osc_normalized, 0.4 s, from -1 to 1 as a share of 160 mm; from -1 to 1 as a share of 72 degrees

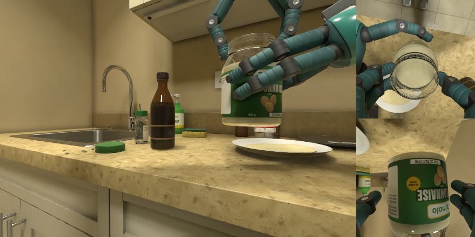R 460 58 128, 19 89 -40, -98 21 0, 102, tips 0 -60 145, 12 59 147, -12 59 147. L 459 68 192, -1 0 -100, -12 99 0, 56, tips 0 37 145, 12 -36 147, -12 -36 147. Camera 178 43 86, 88 47 -1, 47 -88 0

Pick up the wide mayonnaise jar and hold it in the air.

[-0.006, 0.004, -0.001, 0.000, 0.000, 0.000, -0.49, 0.000, 0.045, 0.003, 0.000, -0.035, 0.004, 0.000, -0.029, 0.000, 0.000, 0.001, 0.000, 0.000, 0.000, 0.000, 0.34, 0.000, 0.000, 0.000, 0.000, 0.000, 0.000, 0.000, 0.000, 0.000]
